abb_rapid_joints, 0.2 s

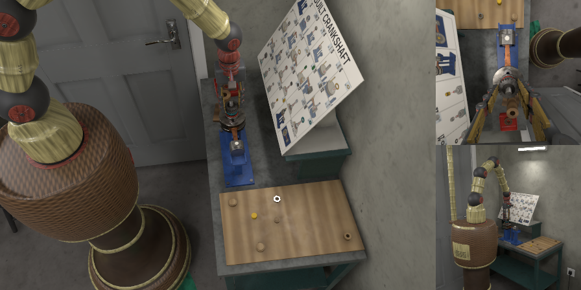R joints 0 21 34 91 0 34 -74, 589 -1 248, 0 0 -100, -96 28 0, 47. Torso joints 375. Base. Camera 302 -709 1096, 17 55 -82, 92 -39 -7
MoveAbsJ [0.3,21.4,33.6,91.1,0.3,33.8,-74.0], vmax, fine, tool0;
g_MoveTo 47.4;
Set_torso [375.3];
Set_base [0.0,0.0,0.0];

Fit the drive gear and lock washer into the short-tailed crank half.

MoveAbsJ [0.4,21.4,33.6,91.2,0.2,33.8,-74.1], vmax, fine, tool0;
g_MoveTo 57.5;
